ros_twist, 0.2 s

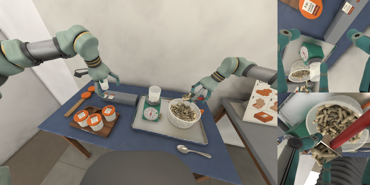R 552 -348 966, 8 43 -90, -95 -24 -20, 89, tips 0 -11 147, 68 41 144, -54 42 145. L 516 170 1069, 26 -6 -96, 69 71 14, 97, tips 0 56 147, 49 -28 147, -49 -28 147. Base. Head 0 40. Camera 111 -1 1368, 76 0 -65, 0 -100 0

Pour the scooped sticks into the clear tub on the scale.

right_twist: {linear: {x: 0.000, y: 0.000, z: 0.000}, angular: {x: 0.00, y: 0.00, z: 0.00}}
right_gripper: {position: 0.074}
right_thumb: {thumb_x: 0.000, thumb_y: 0.000, thumb_z: 0.000}
right_index: {index_x: 0.000, index_y: 0.000, index_z: 0.000}
right_middle: {middle_x: 0.000, middle_y: 0.000, middle_z: 0.000}
left_twist: {linear: {x: 0.000, y: 0.000, z: 0.000}, angular: {x: 0.00, y: 0.00, z: 0.00}}
left_gripper: {position: 0.097}
left_thumb: {thumb_x: 0.000, thumb_y: 0.000, thumb_z: 0.000}
left_index: {index_x: 0.000, index_y: 0.000, index_z: 0.000}
left_middle: {middle_x: 0.000, middle_y: 0.000, middle_z: 0.000}
cmd_vel: {linear: {x: 0.000, y: 0.000}, angular: {z: 0.00}}
head: {pan: 0.00, tilt: 0.00}
